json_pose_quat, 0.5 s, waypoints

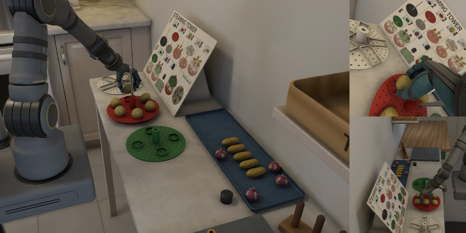R 370 330 69, 0 0 -100, 98 20 0, 32, tips 13 15 105, 18 61 105, 3 60 106. Base. Camera 145 -779 639, 29 80 -53, 94 -34 1
{"arm": {"position": [0.370, 0.330, 0.069], "rotation": [0.000, 0.631, 0.775, -0.002], "gripper": 0.032, "thumb": [0.013, 0.015, 0.105], "index": [0.018, 0.061, 0.105], "middle": [0.003, 0.060, 0.106]}, "base": [0.000, 0.000, 0.000]}

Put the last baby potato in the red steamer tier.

{"arm": {"position": [0.370, 0.330, 0.041], "rotation": [0.001, 0.631, 0.776, -0.002], "gripper": 0.018, "thumb": [0.013, 0.022, 0.104], "index": [0.017, 0.057, 0.105], "middle": [0.003, 0.057, 0.105]}}
